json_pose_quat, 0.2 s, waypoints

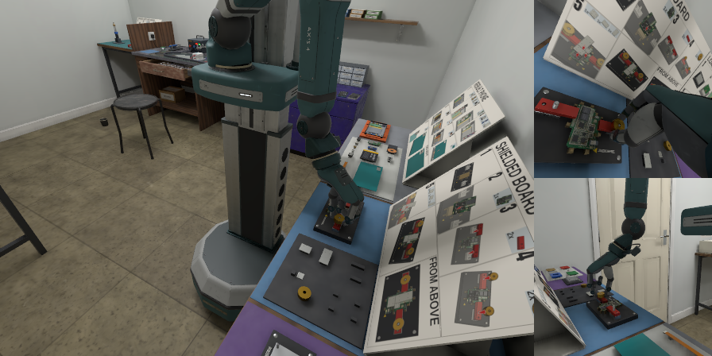R 250 430 46, 1 1 -100, 43 90 2, 10, tips 13 28 125, 16 62 125, 6 44 69. Base. Camera 742 463 483, -73 -35 -58, -46 89 4
{"arm": {"position": [0.250, 0.430, 0.046], "rotation": [0.004, 0.219, 0.976, 0.008], "gripper": 0.010, "thumb": [0.013, 0.028, 0.125], "index": [0.016, 0.062, 0.125], "middle": [0.006, 0.044, 0.069]}, "base": [0.000, 0.000, 0.000]}

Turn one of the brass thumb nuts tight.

{"arm": {"position": [0.250, 0.430, 0.047], "rotation": [0.005, 0.220, 0.975, 0.007], "gripper": 0.012, "thumb": [0.017, 0.026, 0.125], "index": [0.015, 0.067, 0.126]}, "base": [-0.001, 0.000, 0.000]}
